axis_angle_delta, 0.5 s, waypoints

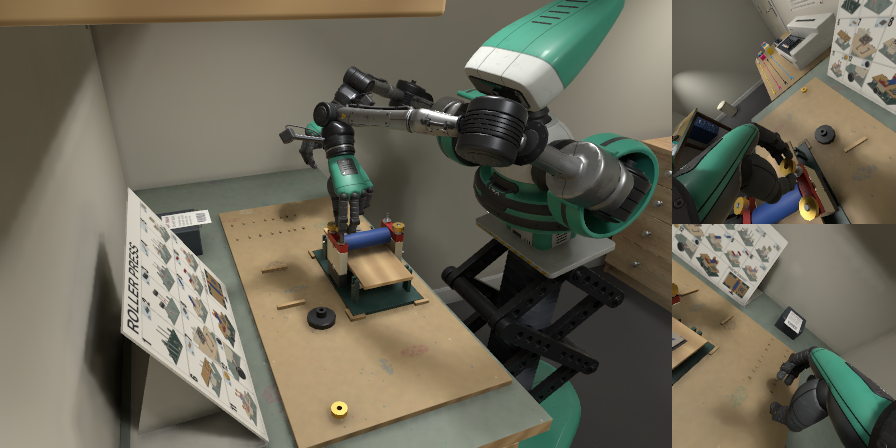R 456 -309 986, 0 0 -100, 100 -1 0, 32, tips 15 24 124, 24 71 125, 6 71 125, -10 41 66, -21 39 59. L 522 2 969, 1 0 -100, -1 -100 0, 18, tips 15 -30 124, 24 -64 125, 6 -63 125, -10 -42 56, -22 -42 51. Base. Camera 831 767 1415, -32 -82 -47, -93 36 1

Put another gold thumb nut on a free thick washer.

right position: 0.0 0.0 0.0; thumb: 0.0 0.0 0.0; index: 0.0 0.0 0.0; middle: -0.1 0.1 0.0; little: 0.0 0.0 0.0
left position: 0.0 0.0 -1.1; gripper: 0.4; thumb: 0.1 -0.9 -0.2; index: -0.1 0.5 -0.2; middle: 0.0 0.4 -0.2; ring: 0.0 0.0 0.0; little: 0.0 0.0 0.0
